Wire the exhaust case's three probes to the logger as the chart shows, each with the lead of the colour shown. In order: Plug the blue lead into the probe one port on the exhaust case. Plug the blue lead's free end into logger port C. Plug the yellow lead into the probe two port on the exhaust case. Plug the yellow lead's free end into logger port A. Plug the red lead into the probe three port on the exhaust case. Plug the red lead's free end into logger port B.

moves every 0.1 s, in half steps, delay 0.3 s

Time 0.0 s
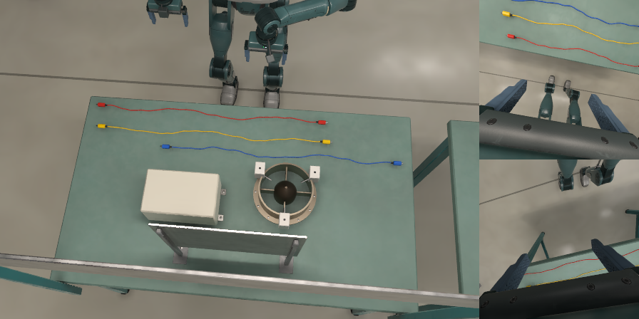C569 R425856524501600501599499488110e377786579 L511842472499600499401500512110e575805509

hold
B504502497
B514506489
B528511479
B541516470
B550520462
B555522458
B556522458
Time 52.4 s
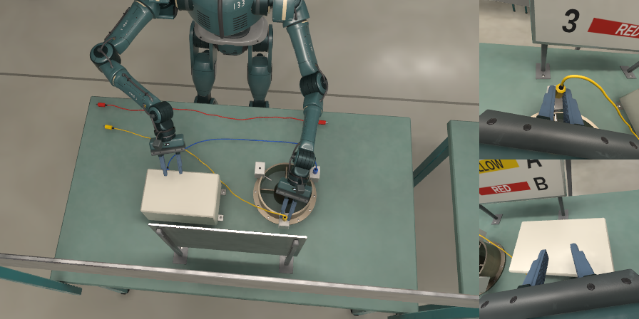C569 R433871382510570429401499485040e375837474 L526890346472558424406500534014e555867462

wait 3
L499516498
L499510498
L499502498502500499500
L499498498
L499496498
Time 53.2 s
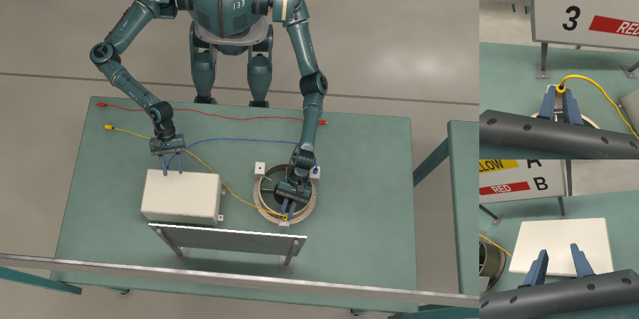C569 R433871382510570429401499485040e375837474 L526891346472558424406500535014e555867462

hold
hold
R500500500500500500516 L499496498500500500526
hold
hold
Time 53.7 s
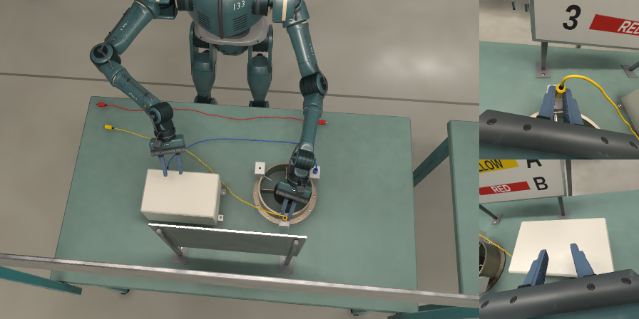C569 R433872381510570430401499485040e375837474 L526891346472559424406500534014e555867461

hold
hold
hold
R497498503500502500500 L502498504
R492496506500506500500 L503496507
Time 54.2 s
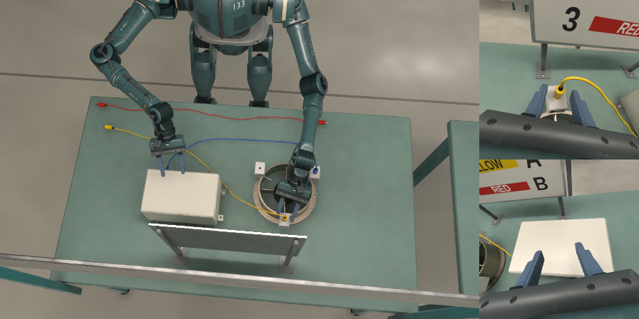C569 R433872381510570430401499485056e375837474 L526891346472559424406500534040e555867461

R483492512500512500500 L506490513
R476488520500518500500 L507484519
R469482528500524500500 L510476526e517520518
R459478534500530500500 L510470531e507528521
R452478540500534500500 L512460530e501524517
R447478544500538500500 L509452524e498514510
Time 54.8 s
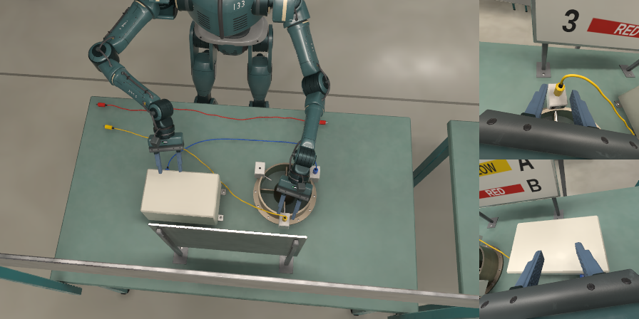C569 R429870385503570429400500495056e373835476 L527888349472559424406500534040e559869464

R447482547500540500500 L507452519e499504503
R445484547500540500500 L503458512e497498497
R442490551502538499500 L502464505e496494495
R441494553502538499500 L500472500e495494494
R439498554500540500500 L500480500
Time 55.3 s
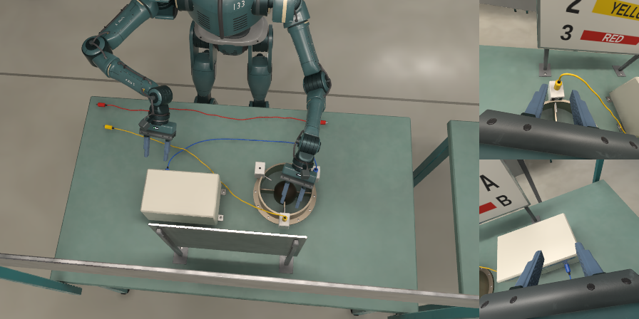C569 R418864395482570431403500525056e369833479 L530878356472559424406500534040e559873466

R439500554500540500500
R440500556502538499500
R441502558502538499500
R443504557500540500500
R444508554501540502500
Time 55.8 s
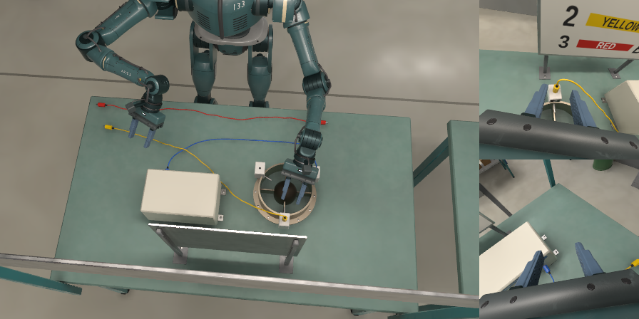C569 R400863410457570443420500560056e362832486 L530871357472559424406500534040e558871465

R446516551503540501500e484490518 Le498500501
R452528548502538499500e488480517 Le498500501
R458538543500538500500e491480513
R465550538500538500500e497486503 Le499500498
R467558535500540500500e500490500
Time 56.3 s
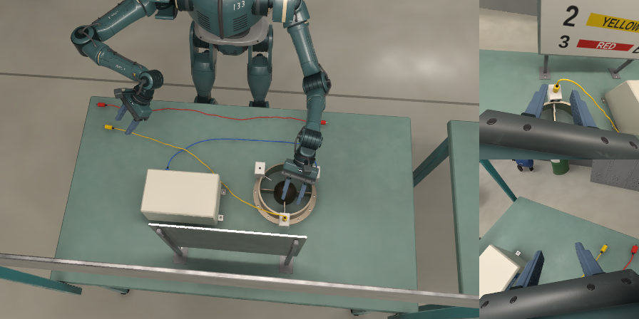C569 R387864424441570460444500583056e358832490 L530871357472559424406500534040e558871465

R471564533502540499500e506496493
R475568531502538499500e508496490
R475570531499538498500e510496489
R475568531499538498500e510494489
R474562530500536500500e508508490
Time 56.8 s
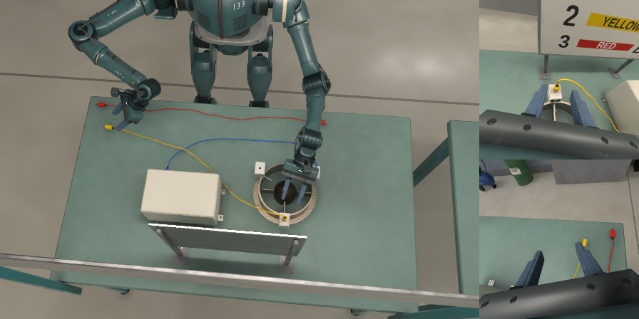C569 R376879435430570486480500598056e358829491 L530871357472559424406500534040e558871465

R479556527500532500500
R483550525501528497500
R486536517501522497500
R490524511500514500500
R496514506500508500500
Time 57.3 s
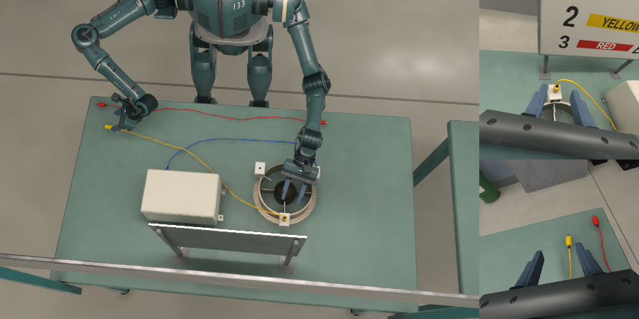C569 R370896443429570509512500599056e359832489 L530871357472559424406500534040e558871465

R499506503
hold
R500500500
hold
R496504502500500500484
